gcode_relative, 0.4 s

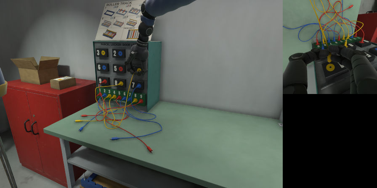R 826 -163 278, 17 34 -92, 10 93 36, 0, tips 0 -14 159, 15 4 160, -15 13 161. Base. Camera -42 -608 464, 86 40 -31, 42 -91 1

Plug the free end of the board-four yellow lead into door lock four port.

G91 G1 X16.9 Y-1.3 Z1.8 A-0.7 B-0.6 C1.5 S0.0
